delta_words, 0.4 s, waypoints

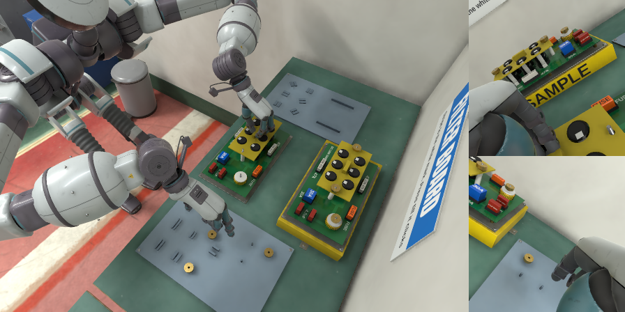R -57 786 350, 0 100 0, 84 0 -55, 85, tips 22 -14 152, 22 129 153, 9 54 92. L 93 823 706, 5 100 -4, -85 7 52, 6, tips 22 -43 153, 34 -70 155, 9 -70 154. Base. Camera 1721, 1 81 58, 100 -2 0

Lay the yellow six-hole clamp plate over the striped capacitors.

R right 2 down 11 close 27t499519502i499480502m500500500 L up 10 open 2t500501500i500499500m500499500 B500500500
